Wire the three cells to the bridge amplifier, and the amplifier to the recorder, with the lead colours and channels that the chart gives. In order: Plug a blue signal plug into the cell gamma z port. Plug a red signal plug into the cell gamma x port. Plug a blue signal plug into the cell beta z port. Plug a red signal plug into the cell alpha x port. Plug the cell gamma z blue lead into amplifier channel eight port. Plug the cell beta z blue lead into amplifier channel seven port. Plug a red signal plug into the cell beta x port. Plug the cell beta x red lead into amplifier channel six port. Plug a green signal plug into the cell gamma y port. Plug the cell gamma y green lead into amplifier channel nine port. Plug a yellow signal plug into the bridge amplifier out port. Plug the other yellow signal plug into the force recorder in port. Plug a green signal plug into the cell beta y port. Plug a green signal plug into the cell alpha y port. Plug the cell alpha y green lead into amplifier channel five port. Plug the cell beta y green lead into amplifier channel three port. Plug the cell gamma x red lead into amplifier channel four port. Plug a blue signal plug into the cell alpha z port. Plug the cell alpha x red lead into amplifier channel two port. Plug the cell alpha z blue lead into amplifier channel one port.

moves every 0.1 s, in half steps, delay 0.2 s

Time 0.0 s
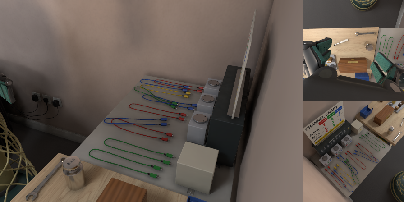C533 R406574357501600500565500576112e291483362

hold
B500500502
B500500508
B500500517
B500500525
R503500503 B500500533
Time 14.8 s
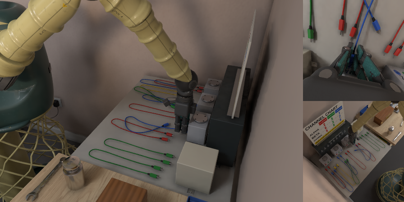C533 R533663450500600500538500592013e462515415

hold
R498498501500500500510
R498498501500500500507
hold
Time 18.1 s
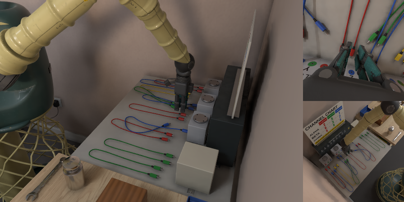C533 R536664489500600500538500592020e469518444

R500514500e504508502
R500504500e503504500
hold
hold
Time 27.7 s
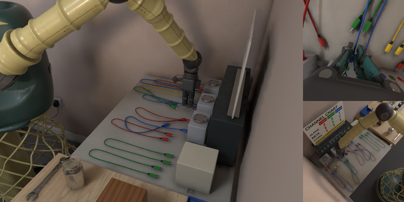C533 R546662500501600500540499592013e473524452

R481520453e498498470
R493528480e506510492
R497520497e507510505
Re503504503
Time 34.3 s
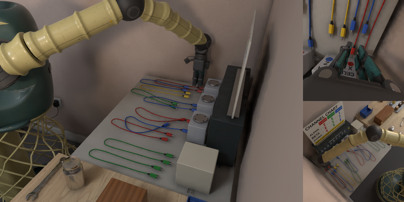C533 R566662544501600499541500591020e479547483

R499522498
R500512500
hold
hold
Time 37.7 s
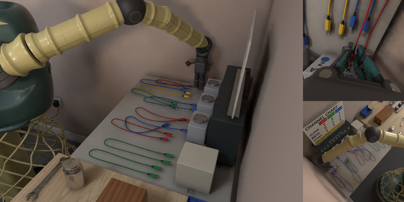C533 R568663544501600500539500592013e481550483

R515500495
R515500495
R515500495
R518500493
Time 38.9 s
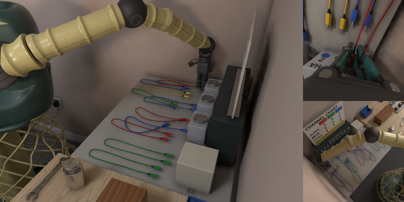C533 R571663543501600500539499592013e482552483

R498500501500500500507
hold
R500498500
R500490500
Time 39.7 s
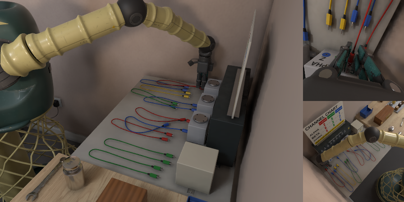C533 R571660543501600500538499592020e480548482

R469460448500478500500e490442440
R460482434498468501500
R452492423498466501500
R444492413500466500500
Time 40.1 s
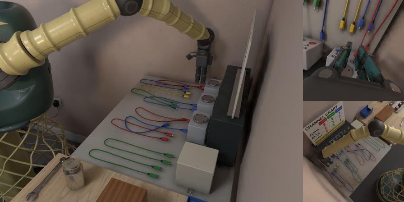C533 R565650534502600500528499596020e477535471

R444490411501466502500
R443490409500466503500
R444494411498466501500e480462409
R446494412498466501500
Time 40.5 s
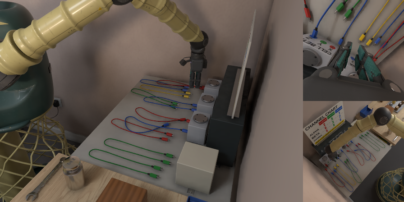C533 R555648518502600501506499600020e474526457

R444492411498464501500
R444490411498466501500
R446492412498466501500
R447492414500466503500e471482404
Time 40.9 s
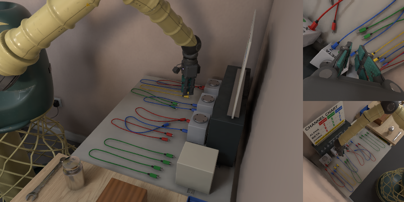C533 R543647499502600501480500598020e469517438

R450492417501468502500e469488405
R457494429500474500500e471490423
R469496448498482501500
R481496472498488501500
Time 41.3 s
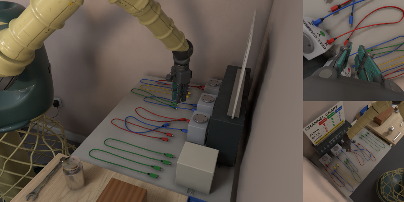C533 R530646479502600502454499589020e460512414

hold
R499500498
hold
hold
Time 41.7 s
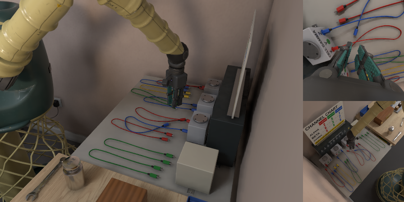C533 R527645473501600501448499585020e458511410

R492512494
R481524487
R468542478498502501500
R460556471
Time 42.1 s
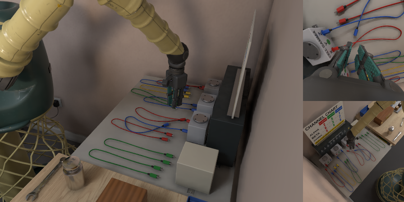C533 R526647472501600501448500586020e458512410

R462570474500502500500e514516504
R472576482e522524510
R487566490e527526516
R493550498e523522517
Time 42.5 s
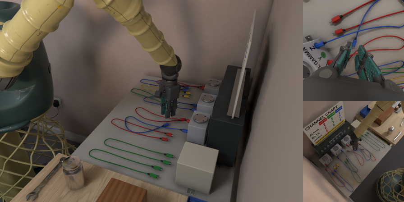C533 R518660467501600501449500586020e461515411

R494532500e515514511
R490520495e508508506
R487508490e498498501
R481502490e495494497
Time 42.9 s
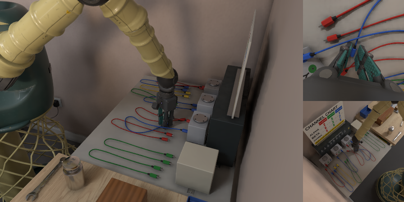C533 R517670467501600501449500586020e464518413

Re495496497
R496498498
hold
hold
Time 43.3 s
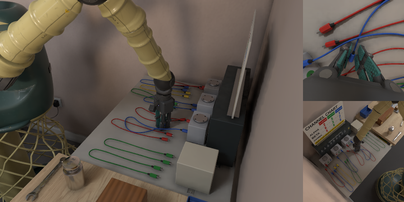C533 R514671465501600501449500586020e463517413

hold
R498500501
hold
hold
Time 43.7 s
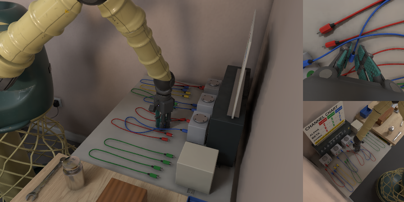C533 R514671465501600501449500586020e463517413

R500500500498500501480
hold
hold
hold
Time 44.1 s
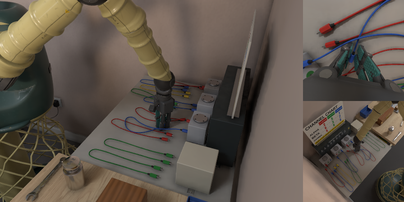C533 R514671465500600500449500586013e463517413

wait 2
R500482500
R500460500e479480481
R509438498500502500500e470474471
R519426494500506500500e467474468
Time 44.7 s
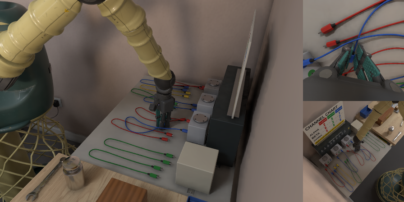C533 R514667465500600500449500586013e461515412

R525440492500518500500e474478482
R528462492500530500500e487484500
R535472491499534498500e494490508
R541470489499536498500e495490510
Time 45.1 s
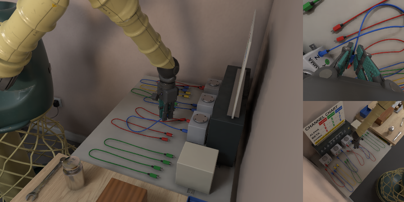C533 R518655463501600501458500591013e456511407

R544468486500536500500e496492511
R545468485500536500500e499492511
R545468485498536501500e499494511
R545468485500536500500
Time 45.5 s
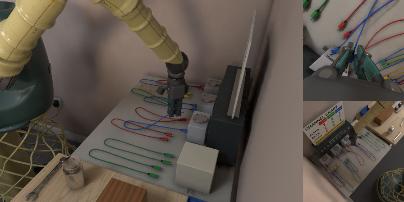C533 R528648460501600500487500599013e455509409

R544468486499536498500
R545466488499536498500
R545466488500536500500
R544470486500536500500
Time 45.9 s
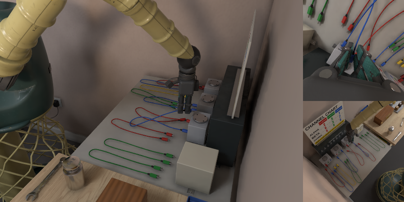C533 R536642457501600500510500599013e455508412

R541474486500532500500
R539480487500526500500e508506509
R538488489499514498500e513512502
R534494487
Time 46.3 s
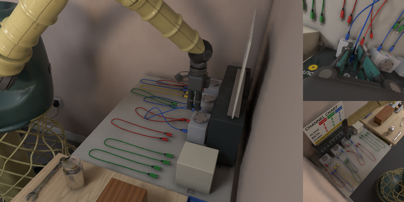C533 R545636454501600500535500594013e456507415

R520496493
R506498498500500500500
hold
hold
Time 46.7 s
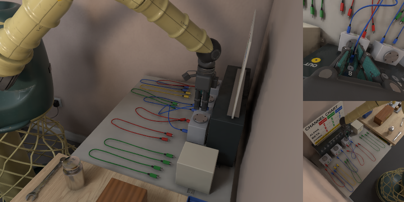C533 R551635452501600500538500592013e458510415

hold
hold
hold
R503498503
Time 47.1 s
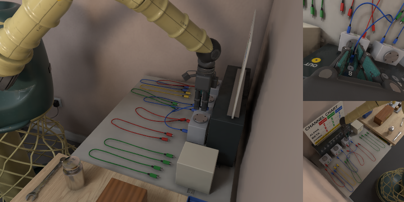C533 R551635451501600500538500592013e458510415

R507498505
R510498505
R510500505
R510500502
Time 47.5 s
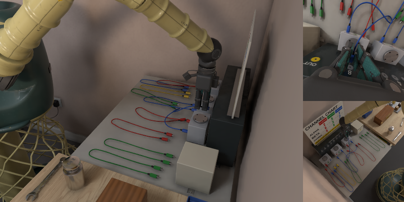C533 R552635452501600500538500592013e459510416

R510498499
R509498498
R510498497
R510498497
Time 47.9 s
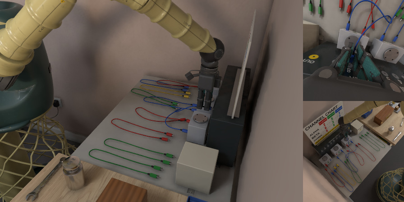C533 R555635452501600500538500592013e460511417

R510500497
R512500495
R512500495
R515500495
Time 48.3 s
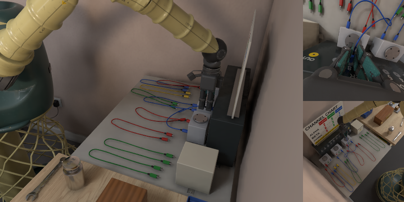C533 R556634451500600500538500592013e461513417

R518500493500500497500
R516500494
hold
R506500498
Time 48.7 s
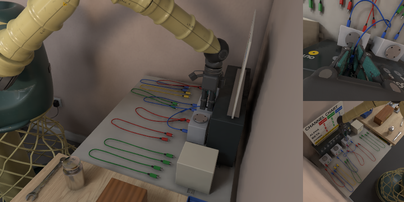C533 R557635451500600500538500592013e462514416

R503500500
R498498501
hold
R498498501
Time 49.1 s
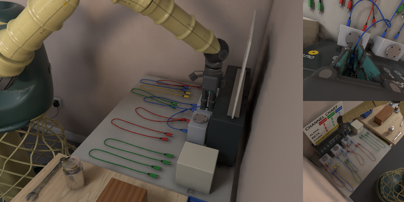C533 R557635451501600500538500592013e462513416

hold
hold
R498498501500500500510
R498498501500500500507
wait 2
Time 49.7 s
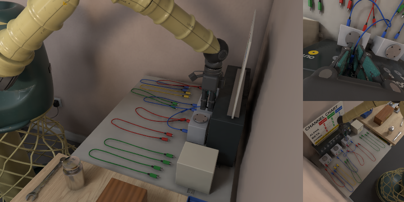C533 R557635451501600500538500592014e461513417

R498490501
R498474501
R497464518
R495468549e495486525
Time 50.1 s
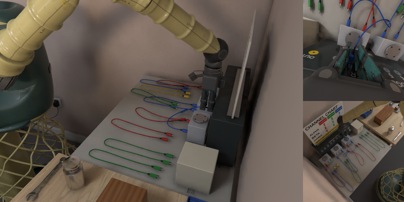C533 R557634451501600500538500592020e461513416

R493488577e505494543
R493516593e517504557
R492534599e523512564
R492540599e525516566
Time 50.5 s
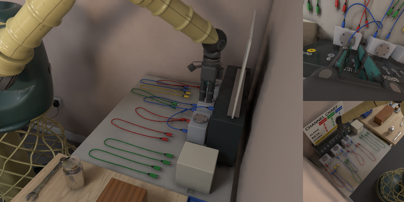C533 R556628460501600500538499592020e460510421

R491538597500498500500e523518567
R490536598e522518568
R492536599e519520568
R493536593e518522564
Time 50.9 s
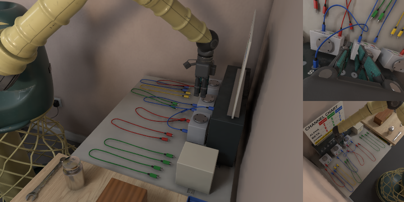C533 R555637484501600499538500593020e466514440

R494530576
R495520552
R496510532
hold
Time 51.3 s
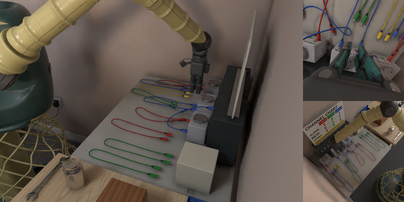C533 R554644500501600499537501593020e469517450

R500500503
hold
hold
R500512506
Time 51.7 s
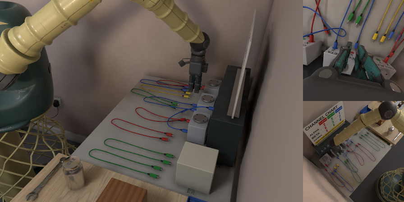C533 R554645505501600500537500593020e470519453

R498526510
R497548515
R498562520
R499574517e524544519
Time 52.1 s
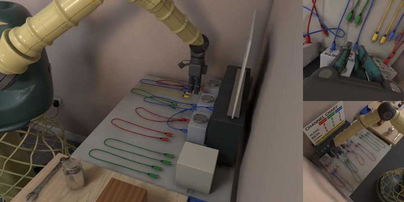C533 R554651507501600500537500593020e472521456

R499574511
R498562504
R497544503
R498528501
